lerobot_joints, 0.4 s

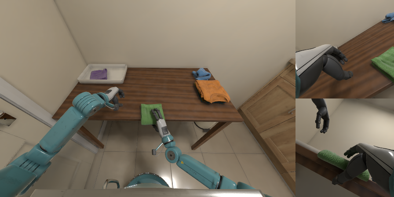R joints 11 21 -55 88 -112 -41 141, 466 -35 806, 79 41 -46, 50 0 87, 88, tips 15 -3 125, 21 99 126, 4 99 126. L joints 28 33 -30 124 16 -72 48, 513 149 923, 24 -26 -94, -97 1 -25, 37, tips 15 -21 124, 21 -73 125, 4 -72 125. Torso joints 300. Base. Head 0 49. Camera 149 0 1353, 66 0 -75, 0 -100 0
{"right_j1.pos": 10.6, "right_j2.pos": 20.9, "right_j3.pos": -54.7, "right_j4.pos": 87.9, "right_j5.pos": -111.6, "right_j6.pos": -41.3, "right_j7.pos": 141.1, "right_grip.pos": 91, "right_thumb_x.pos": 15.3, "right_thumb_y.pos": -3.4, "right_thumb_z.pos": 124.9, "right_index_x.pos": 21.2, "right_index_y.pos": 98.9, "right_index_z.pos": 126.1, "right_middle_x.pos": 4.1, "right_middle_y.pos": 99.5, "right_middle_z.pos": 125.5, "left_j1.pos": 27.7, "left_j2.pos": 32.5, "left_j3.pos": -30.5, "left_j4.pos": 123.7, "left_j5.pos": 16.4, "left_j6.pos": -71.9, "left_j7.pos": 48.1, "left_grip.pos": 38, "left_thumb_x.pos": 15.0, "left_thumb_y.pos": -20.9, "left_thumb_z.pos": 124.3, "left_index_x.pos": 21.3, "left_index_y.pos": -72.5, "left_index_z.pos": 124.9, "left_middle_x.pos": 4.1, "left_middle_y.pos": -72.4, "left_middle_z.pos": 124.8, "t1.pos": 300.5, "forward.pos": 0.0, "left.pos": 0.0, "turn_left.pos": 0.0, "pan.pos": 0.0, "tilt.pos": 48.7}

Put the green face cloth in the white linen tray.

{"right_j1.pos": 9.4, "right_j2.pos": 21.5, "right_j3.pos": -53.7, "right_j4.pos": 91.2, "right_j5.pos": -110.0, "right_j6.pos": -39.9, "right_j7.pos": 138.2, "right_grip.pos": 78, "right_thumb_x.pos": 15.4, "right_thumb_y.pos": 2.4, "right_thumb_z.pos": 124.8, "right_index_x.pos": 21.1, "right_index_y.pos": 90.5, "right_index_z.pos": 125.9, "right_middle_x.pos": 4.1, "right_middle_y.pos": 91.0, "right_middle_z.pos": 125.4, "left_j1.pos": 27.8, "left_j2.pos": 32.5, "left_j3.pos": -30.5, "left_j4.pos": 123.7, "left_j5.pos": 16.4, "left_j6.pos": -71.9, "left_j7.pos": 48.1, "left_grip.pos": 38, "left_thumb_x.pos": 15.3, "left_thumb_y.pos": -20.5, "left_thumb_z.pos": 123.9, "left_index_x.pos": 21.3, "left_index_y.pos": -72.7, "left_index_z.pos": 124.9, "left_middle_x.pos": 4.1, "left_middle_y.pos": -72.4, "left_middle_z.pos": 124.9, "t1.pos": 300.5, "forward.pos": 0.1, "left.pos": 0.0, "turn_left.pos": 0.0, "pan.pos": 0.1, "tilt.pos": 48.7}
